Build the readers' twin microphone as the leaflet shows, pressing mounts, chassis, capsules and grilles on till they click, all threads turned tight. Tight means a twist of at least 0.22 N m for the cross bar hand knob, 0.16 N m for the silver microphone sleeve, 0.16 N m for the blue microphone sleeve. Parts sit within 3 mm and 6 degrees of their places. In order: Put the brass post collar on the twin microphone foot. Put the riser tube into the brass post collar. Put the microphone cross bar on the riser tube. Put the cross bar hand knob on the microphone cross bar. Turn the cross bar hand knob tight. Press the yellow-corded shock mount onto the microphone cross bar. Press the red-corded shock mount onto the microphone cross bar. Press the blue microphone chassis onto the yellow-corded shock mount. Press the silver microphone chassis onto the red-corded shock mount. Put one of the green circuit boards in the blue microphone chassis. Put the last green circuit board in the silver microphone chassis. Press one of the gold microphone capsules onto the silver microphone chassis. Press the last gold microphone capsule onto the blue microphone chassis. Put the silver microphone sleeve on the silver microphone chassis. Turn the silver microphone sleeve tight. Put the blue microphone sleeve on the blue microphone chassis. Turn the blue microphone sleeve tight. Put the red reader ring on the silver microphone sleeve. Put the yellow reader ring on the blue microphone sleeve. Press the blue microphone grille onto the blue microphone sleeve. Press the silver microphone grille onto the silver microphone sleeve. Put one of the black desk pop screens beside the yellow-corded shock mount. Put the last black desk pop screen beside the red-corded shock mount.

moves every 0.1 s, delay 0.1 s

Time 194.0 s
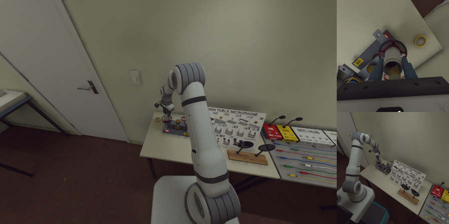C546 R495669403500600500440500580041e515548336

R500500500500563500500
R500500500500564501500
R500500500500564501500
R500500500500564501500
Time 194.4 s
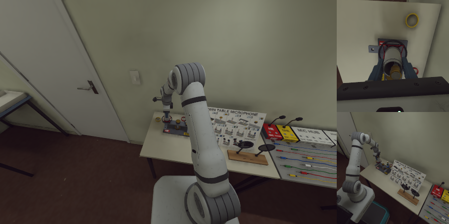C546 R495669403500600500525500597041e515548336

R500500500500563500500
R500500500500564500500
R500500500500564501500
R500500500501564501500
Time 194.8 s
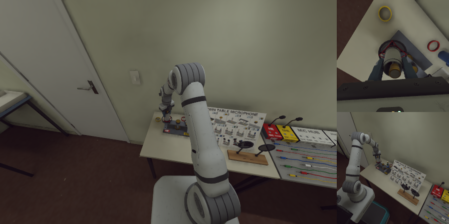C546 R495669403500600500591500541041e514548336

R500500500500563501500
R500500500500564501500
R500500500500564501500
R500500500500564501500
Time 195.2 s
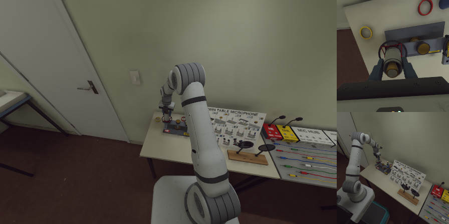C546 R495669403500600500589500454041e514548336

R500500500500564501500
R500500500500564501500
R500500500500563501500
R500500500501563501500
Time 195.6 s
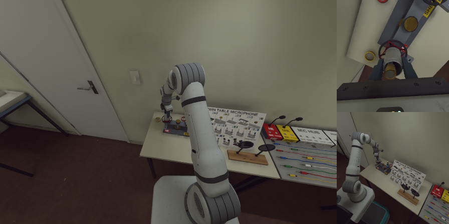C546 R495669403500600499520499402041e514548336

R500500500501564500500
R500500500501564500500
R500500500501564501500
R500500500501560501510
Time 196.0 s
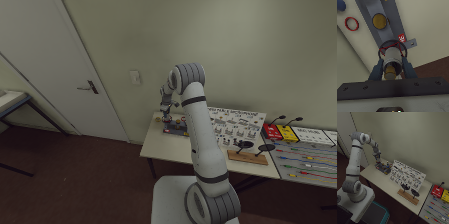C546 R495669403500600499436500423041e515548336

R500500500500539500508
R500500500500516500500
hold
R500500500501496500500
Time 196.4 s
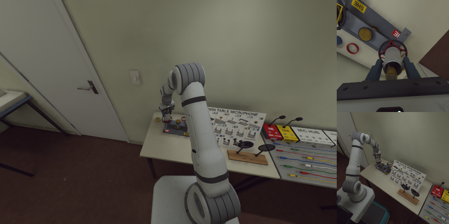C546 R495669403500600499413500450049e515548336

R500499500500474500500
R500499500500452499500
R500500500500439499500
R500500500500437500500
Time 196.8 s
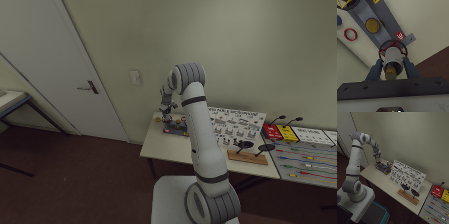C546 R495669403501600500452500412049e514548336

R500500500500436500500
R500500500500436500500
R500500499500436500500
R500499500500437500500
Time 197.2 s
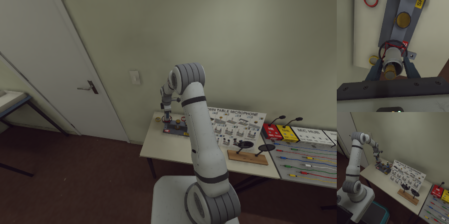C546 R495669403500600500539500408049e515548336

R501499500500437499500
R500500500500436499500
R499500500500436500500
R500500500500436500500
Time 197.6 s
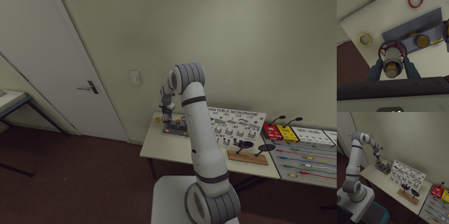C546 R495669403500600500596500473049e514548336

R501500500500436500500
R500500500500436499500
R500500500500437499500
R500499500500437500500
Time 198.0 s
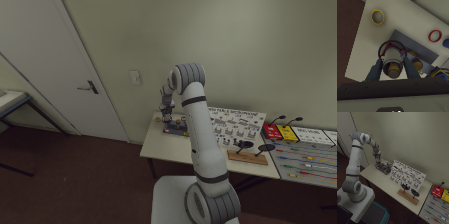C546 R495669403500600500581500559049e514548336

R500499499500436500500
R500499500501436500500
R500500499501436499500
R500500500500437499500
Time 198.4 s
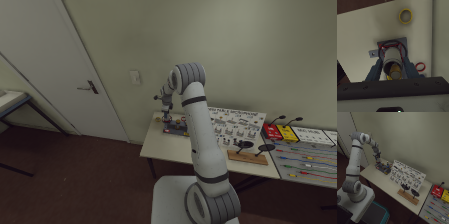C546 R495669403500600500505500600049e515547336

R500500500500437499500
R500500500500440500496
R500500499500461500500
R500499500500484500500
